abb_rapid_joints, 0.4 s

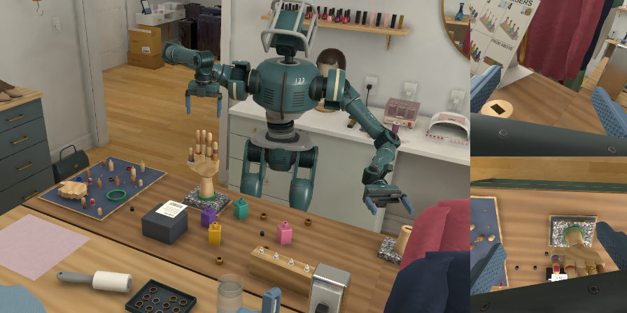R joints 138 57 -117 107 -63 97 -135, 401 -281 320, 0 0 -100, 0 100 0, 110. L joints 42 47 -45 78 -29 -33 -91, 699 425 175, 97 26 -3, 26 -97 0, 110. Torso joints 437. Base. Camera 2005 161 960, -88 -17 -45, -21 98 3
T_ROB_R: MoveAbsJ [137.9,57.3,-117.0,106.8,-62.5,97.1,-134.7], vmax, fine, tool0;
T_ROB_R: g_MoveTo 110.0;
T_ROB_L: MoveAbsJ [41.8,47.2,-44.5,77.7,-29.2,-33.1,-91.2], vmax, fine, tool0;
T_ROB_L: g_MoveTo 110.0;
Set_torso [437.0];
Set_base [0.0,0.0,0.0];

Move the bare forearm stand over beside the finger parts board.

T_ROB_R: MoveAbsJ [138.0,57.6,-117.1,107.0,-62.6,97.2,-134.8], vmax, fine, tool0;
T_ROB_L: MoveAbsJ [41.8,47.4,-44.5,78.2,-29.1,-33.3,-91.3], vmax, fine, tool0;
Set_base [13.7,31.7,-0.8];
